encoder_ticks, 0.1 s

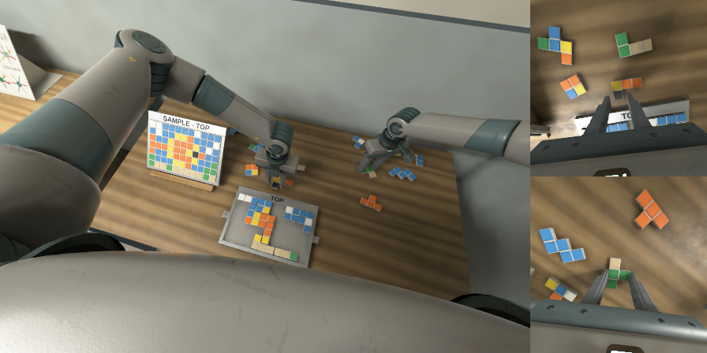R joints 72 42 -109 82 79 -58 -154, 616 -323 17, 0 0 -100, -33 94 0, 48. L joints 79 13 -122 101 -109 59 -94, 487 26 40, 0 0 -100, -17 -99 0, 38. Torso joints 864. Base. Head 9 62. Camera 121 8 770, 47 7 -88, 15 -99 0
2866,2522,808,2976,2951,1394,295,48,2952,2200,657,3197,805,2717,983,38,864,0,0,2048,2145,2750

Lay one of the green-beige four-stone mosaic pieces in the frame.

2866,2522,809,2975,2953,1393,293,38,2951,2200,657,3197,805,2717,983,38,864,0,0,2048,2145,2750
